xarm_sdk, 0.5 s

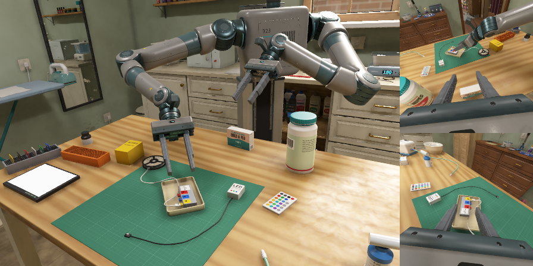R 671 -499 70, 82 8 -57, 9 -100 0, 56. L 434 -248 189, 45 -65 -61, -82 -57 0, 60. Camera 1393 -510 483, -92 9 -39, 13 99 -7
right.set_servo_cartesian([670.6, -499.3, 69.8, -179.8, -55.3, 5.2])
right.set_gripper_position(372)
left.set_servo_cartesian([433.7, -247.8, 189.0, 180.0, -52.6, -55.2])
left.set_gripper_position(396)

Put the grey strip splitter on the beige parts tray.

right.set_servo_cartesian([632.3, -502.6, 128.0, -179.7, -55.3, 5.3])
right.set_gripper_position(449)
left.set_servo_cartesian([433.8, -247.6, 188.9, 180.0, -52.6, -55.2])
